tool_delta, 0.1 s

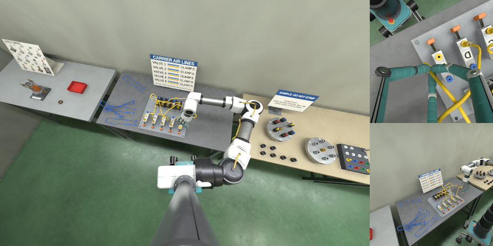R -14 970 360, -16 99 -2, -36 -4 93, 3, tips 0 -9 199, 5 3 199, -6 5 200. Base. Head -2 69. Camera 1138, 0 93 36, 100 0 0

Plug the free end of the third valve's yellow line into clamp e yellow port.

R520512507479505495503t500513495i484491493m515489493 B500500500
